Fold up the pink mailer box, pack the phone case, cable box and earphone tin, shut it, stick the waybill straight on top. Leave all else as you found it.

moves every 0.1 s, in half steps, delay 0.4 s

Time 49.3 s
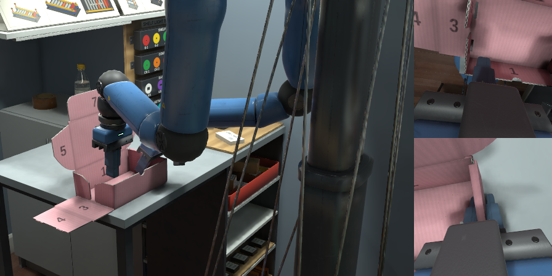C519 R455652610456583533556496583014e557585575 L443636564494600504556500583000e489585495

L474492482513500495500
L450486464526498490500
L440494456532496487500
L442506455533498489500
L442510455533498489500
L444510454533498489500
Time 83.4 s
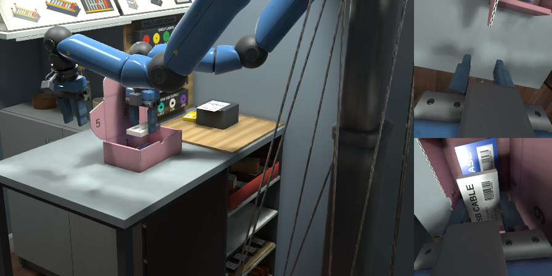C519 R454633645500600500414500552054e533570640 L411615607509599513587498450040e478569567

R500566500
R500556500
R503542501
R502528499500500500509
R502514499
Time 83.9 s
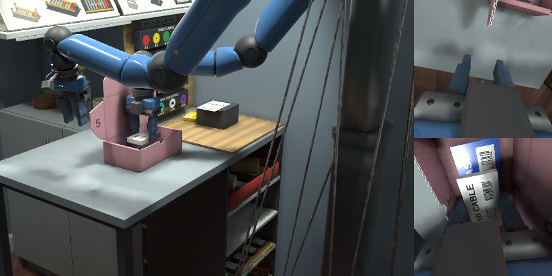C519 R453643645499600500414500551054e532569640 L411615607509599513587498450040e478569567

hold
R500500500
hold
hold
hold
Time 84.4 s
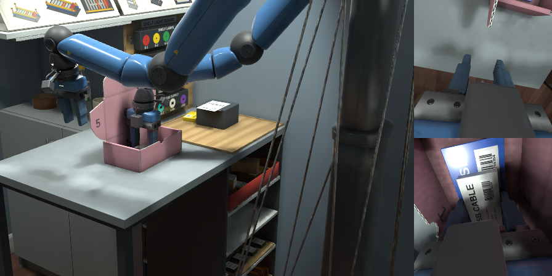C519 R453650645500600500414500551063e530567640 L411615607509599513587498450040e478569567

R500454500
R502412503
R513406518500510500500
R525422536501520502500
R535454554499528503500
R541484564498534504500
R544498569499536505500
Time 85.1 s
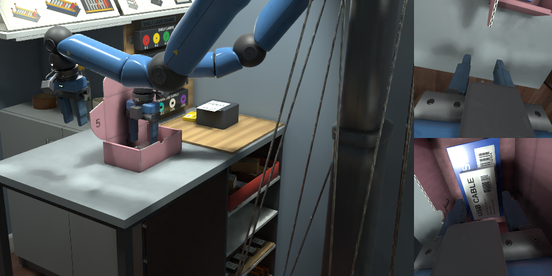C519 R454636646499600500416499553063e534570641 L411615607509599513587498450040e478569567

R544500569499536505500
R544500569499536505500
R544500569499536505500
R543500568499536505500
R540500569499534505531
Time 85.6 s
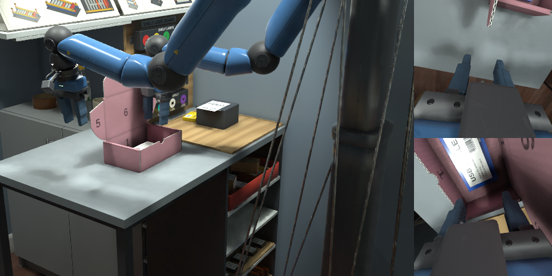C519 R464630662495600500433497574063e546577646 L411615607509599513587498450040e478569567

R534500572499534505500
R529500575499536505500
R523500581499536505500
R518500584499536505500
R515498586499536505500
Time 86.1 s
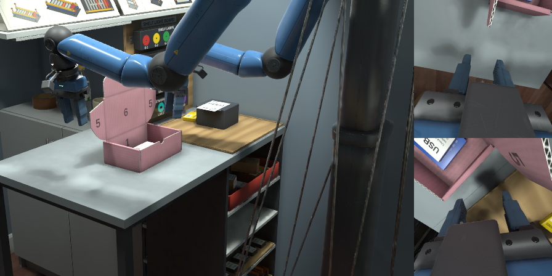C519 R475630681489599500462496593063e555580650 L411615607509599513587498450040e478569567

R513498587499534505500
R513500587499534505500
R513500587500536504500
R515500586501536506500
R515502586499534507500
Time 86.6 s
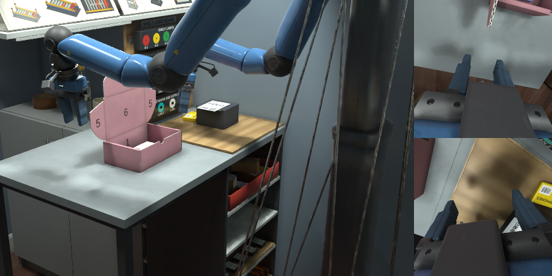C519 R481630706484599503500497600094e555578658 L411615607509599513587498450040e478569567

R516518585499532505500
R517540582499526503500
R517566566501514502500
R515578547501504502500
R510554522
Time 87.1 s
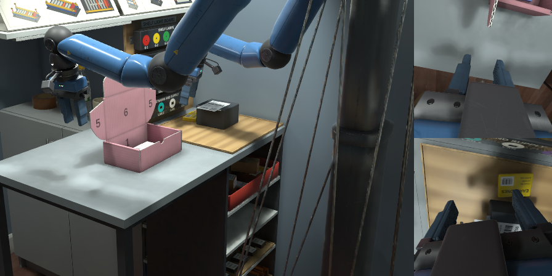C519 R485631728480598507530499596094e553574669 L411615607509599513587498450040e478569567

R503516505
hold
hold
hold
hold
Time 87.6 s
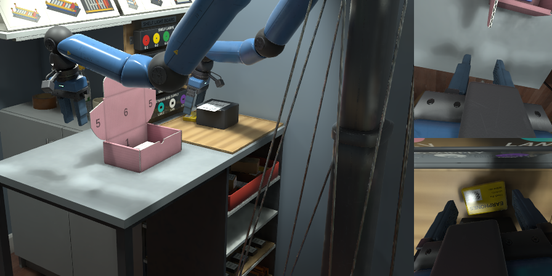C519 R488646742479598508539500592094e550569677 L411615607509599513587498450040e478569567

hold
R498500501
hold
hold
hold
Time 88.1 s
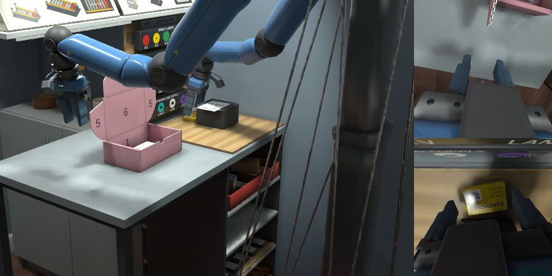C519 R488646741479597509538500592094e550569677 L411615607509599513587498450040e478569567

R500514500500502500500
R500528500
R502528499
R502522499
R500512500
